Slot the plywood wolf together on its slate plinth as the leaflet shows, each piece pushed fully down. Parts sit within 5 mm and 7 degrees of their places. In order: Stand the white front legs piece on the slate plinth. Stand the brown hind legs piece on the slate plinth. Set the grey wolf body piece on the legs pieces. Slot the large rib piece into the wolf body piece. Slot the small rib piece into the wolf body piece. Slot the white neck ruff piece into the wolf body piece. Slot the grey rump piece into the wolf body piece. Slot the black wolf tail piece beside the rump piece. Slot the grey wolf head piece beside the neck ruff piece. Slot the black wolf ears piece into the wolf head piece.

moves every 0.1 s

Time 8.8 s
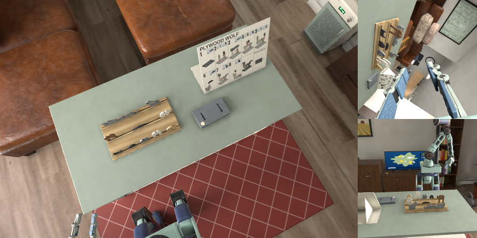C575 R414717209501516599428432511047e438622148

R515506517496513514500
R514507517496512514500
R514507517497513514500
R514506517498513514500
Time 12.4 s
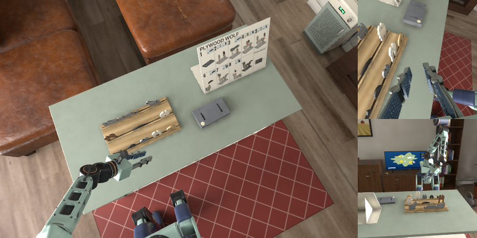C575 R463741272555577533576470443030e437620194

R511506515506516509500
R511506514506515509500
R510506514506515509500
R511507514506516509500
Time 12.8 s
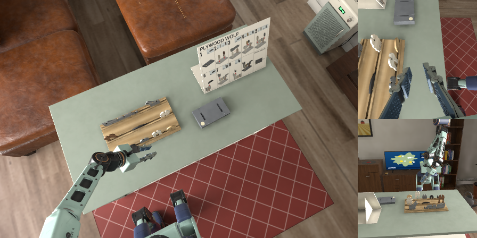C575 R468744278551582527563486424030e438622201

R510507514506515509500
R509507513506515508500
R508506512505512507500
R507507510503507504500
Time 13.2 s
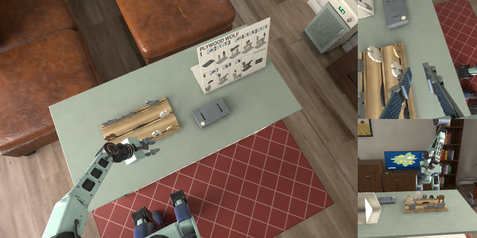C575 R472747285546586523545500411030e439624207

R507507509
R504505506
R502501502500500500500
hold
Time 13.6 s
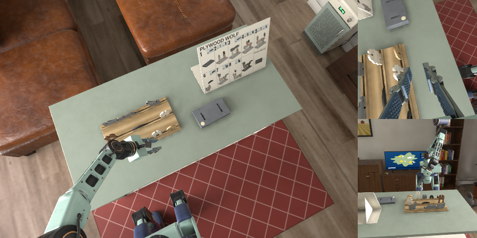C575 R474749287546586523544500410030e439625210

hold
R498501504
R495502510
R493503517
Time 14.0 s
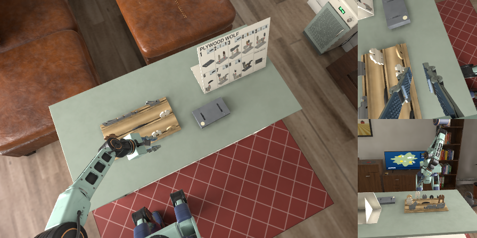C575 R473749290546586523544500410030e438626212

R491504522
R491506526
R491509527501500500500
R494515523
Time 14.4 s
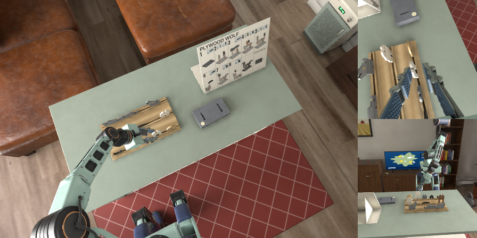C575 R469753301547586523544500410030e436632219

R498521516
R503524509
R505524504501499501486
R504519502
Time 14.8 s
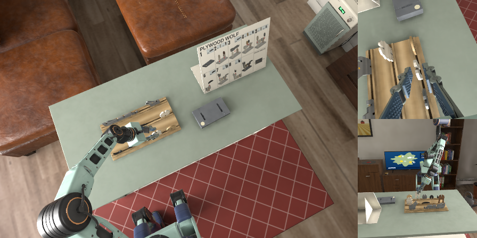C575 R470763304546586524544501410022e433640226

R503513501
R501506500500500500500
hold
hold
R500500500500500500484
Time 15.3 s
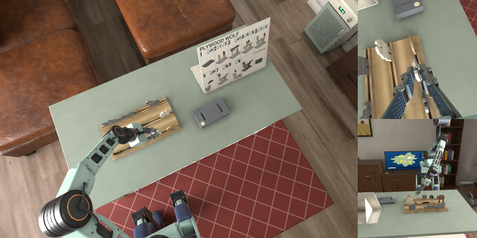C575 R470765305546586524544501410016e433642227

hold
hold
hold
hold
hold
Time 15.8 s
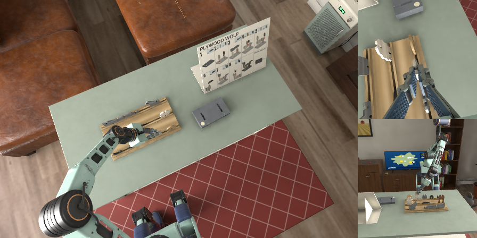C575 R470765305546586524544501410006e433642227

hold
hold
hold
hold
R500492500
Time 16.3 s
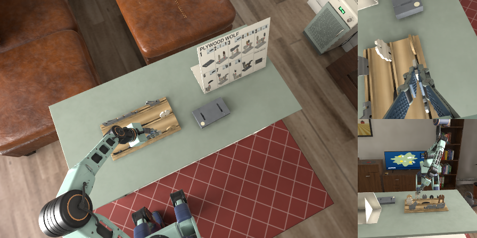C575 R470765305546586524544501410005e433642227

R501485500
R506482500496498501500
R512484501492495501500
R518488502488492502500
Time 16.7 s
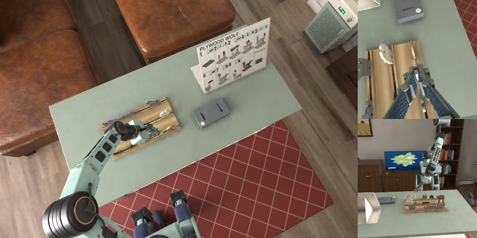C575 R474758305544588519549494413005e439637227

R520493502486490503500
R522495502486489505500
R522496502487488507500
R523497502488488508500
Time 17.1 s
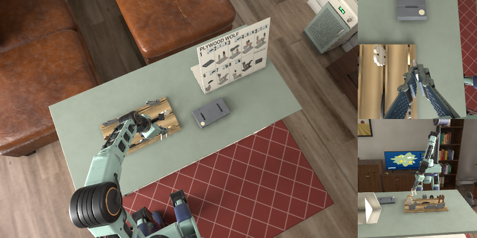C575 R484755305535593507564481425005e454633233

R523498502489487508500
R523499502491486508500
R523499503492486509500
R523499503494486510500
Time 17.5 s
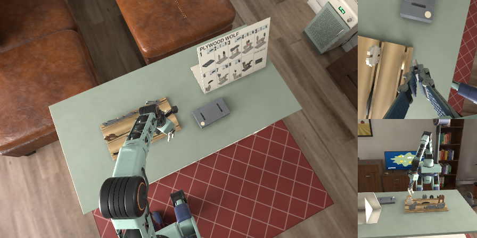C575 R494755307523597500580481443005e470632238

R523499505496485511500
R523499505497485511500
R523499506498485511500
R522499507501485510500
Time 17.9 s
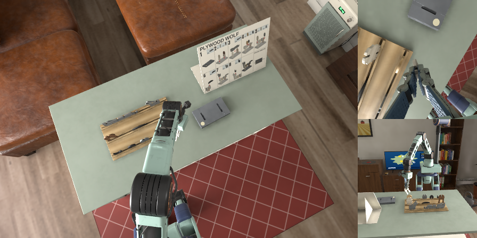C575 R503755308510600499591491461005e486633239

R522499508503484510500
R521499509504484510500
R521499510505484509500
R521498511507485508500
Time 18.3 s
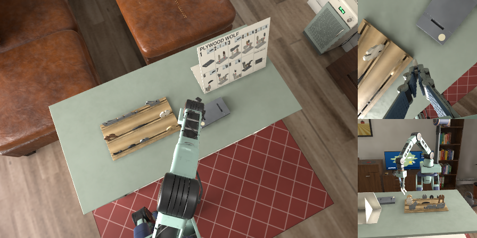C575 R513754312495600504598505484005e502634239

R520498512509485507500
R519499512510485506500
R520498513511485505500
R519498513512486504500
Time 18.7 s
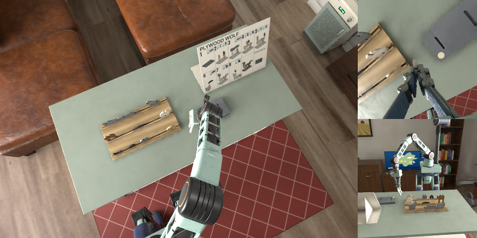C575 R523753318483597517598515511005e515637236

R518499514513486502500
R517499514513487501500
R517499514514487500500
R518500514514488498500
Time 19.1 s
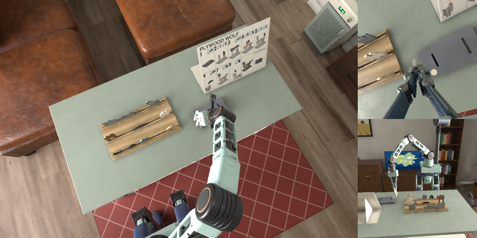C575 R529753323478593530594513530005e526640232

R518501513514489497500
R516503512513490497500
R514505510512492497500
R510508508508495497500
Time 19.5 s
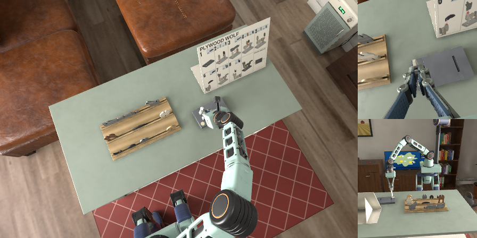C575 R537755329477587544588500547005e536645227

R507509505504498498500
R504506503
R502502501
R500500500500500500500
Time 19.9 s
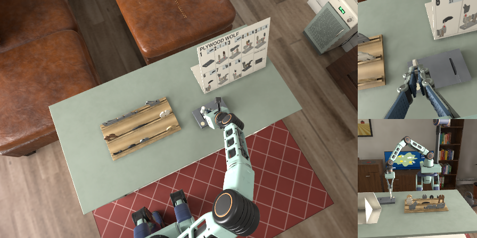C575 R539757330477586546588498548005e538647228

hold
R500501499
R501502498
R501504497500500499500
R500505498
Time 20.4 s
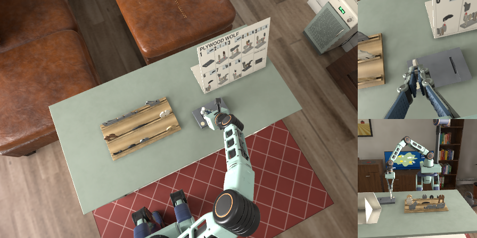C575 R539758329478586546588497548005e539647227

R500505500
R501505500
R501505500
R500505500
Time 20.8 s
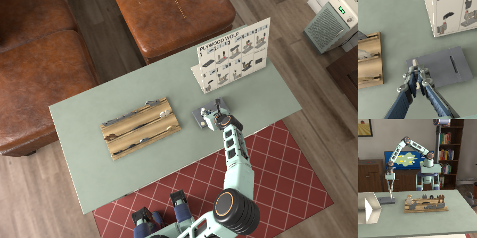C575 R539760329478586546588497548005e539649228

R500505500
R500505500
R500505500
R500505500
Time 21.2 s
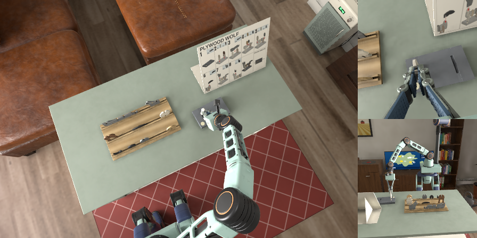C575 R539762329478586546588497548005e540650228

R500506500
R500505500
R500505500
R500505500
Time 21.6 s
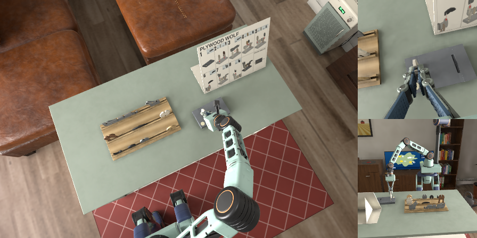C575 R539765329478586546588497548005e540651229

R500505500
R500500500
hold
hold
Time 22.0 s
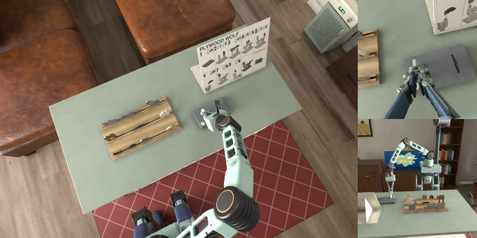C575 R539765329478586546588497548005e540652229

hold
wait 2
R500500500500500500511
hold
hold
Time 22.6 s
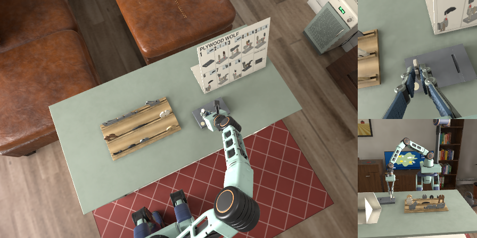C575 R539765329478586546588497548017e540652229

hold
R500499500
R501493498
R501485497
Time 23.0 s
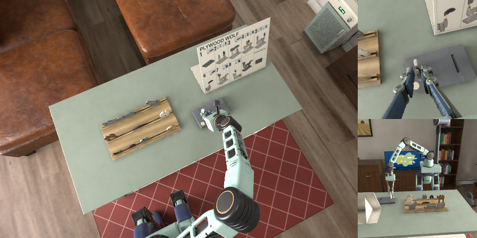C575 R539764329478586546588497548017e540651229

R500474494500500501500
R495466491498501502513
R483472488493503504500
R471483487488506507500
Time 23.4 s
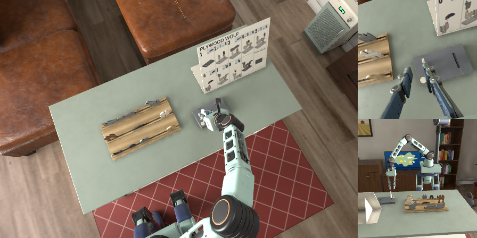C575 R534751324476588541589504544030e536642225

R464494486485508508500
R462496485484509507500
R461497484483509505500
R462498484483509503500
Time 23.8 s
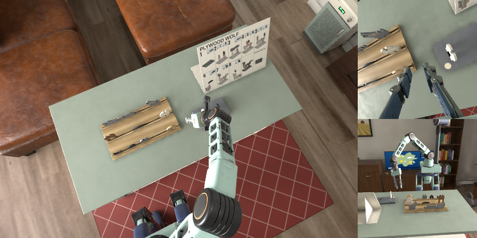C575 R520749319472592526593520531030e524636229

R464499485484510501500
R463500484484511499500
R462500484485512497500
R462500484486512495500
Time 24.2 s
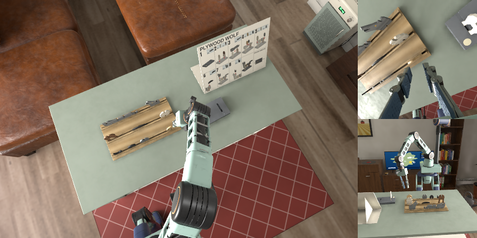C575 R504749312476597509597524509030e511633234

R463500485487512494500
R462500485488512492500
R462500485489513490500
R463499484491514489500
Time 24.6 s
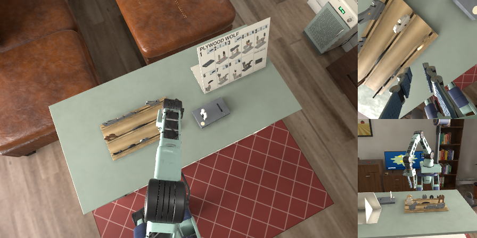C575 R485749305489599494598510484030e494630236

R464500485493514489500
R465500486495513488500
R464500485497513487500
R464499485499513486500
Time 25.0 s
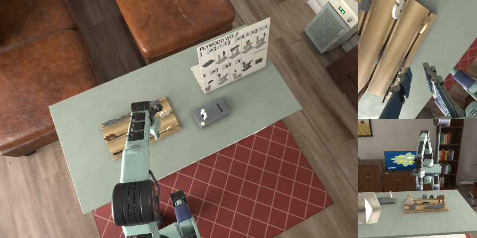C575 R469749298505599489593491464030e478629235

R465499486501513486500
R465500487502513486500
R466500486504513487500
R466500486507513487500
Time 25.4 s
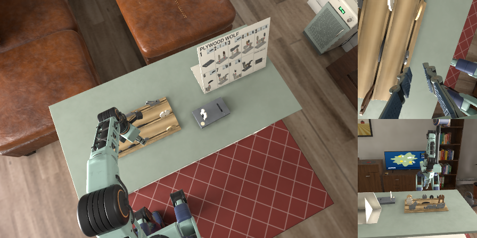C575 R456748293521597491583477448030e460629231

R468499487509512488500e468501486
R468499487509512489500
R468500488511512490500
R468500489513511491500
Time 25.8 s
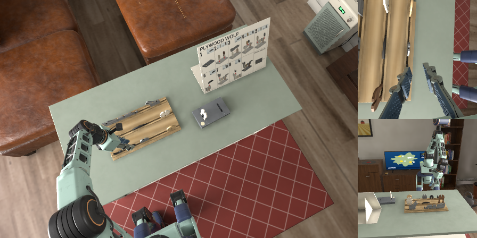C575 R441748287535594500567474431030e446630224

R468500489514510492500
R469500489515510493500
R470501491515510494500
R470501492516509495500
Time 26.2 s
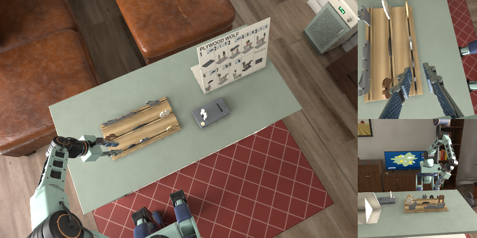C575 R428748283546588513553485417030e433632215

R472502493515508497500
R475502496514506498500
R480504500509504499500
R485504503504502499500
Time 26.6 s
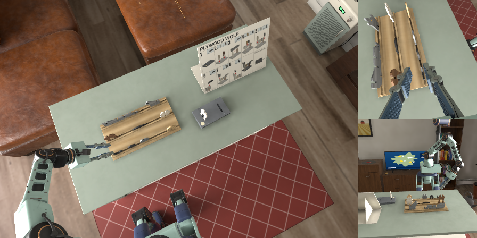C575 R416749281551582525544500410030e423637208

R492503503
hold
hold
R500500500
hold
